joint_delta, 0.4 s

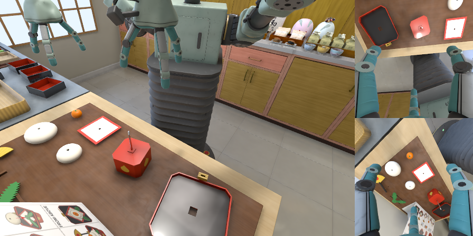R joints -4 130 9 117 -79 91 91, 344 -393 300, 0 0 -100, 0 100 0, 142, tips 0 -82 147, 71 41 147, -71 41 147. L joints 117 8 -87 83 -107 123 -55, 451 -24 342, 0 0 -100, 0 -100 0, 142, tips 0 82 147, 71 -41 147, -71 -41 147. Torso joints 330. Base. Camera 840 97 515, -77 -12 -63, -20 98 5

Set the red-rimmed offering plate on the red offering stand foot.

R502498498500499501499500 L500498500500500500501500 B490506626
